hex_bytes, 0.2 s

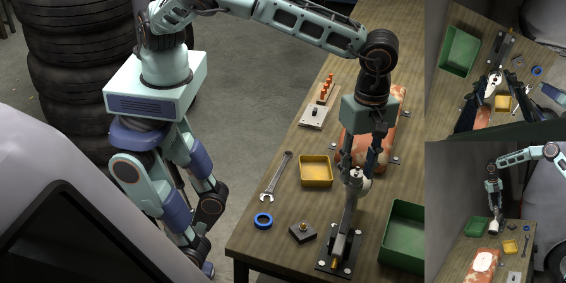R 284 702 796, 0 100 -1, -97 -1 -26, 44. Base. Camera 899, -2 61 79, 100 4 0

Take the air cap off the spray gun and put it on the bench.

800800800800800800F8B800800800
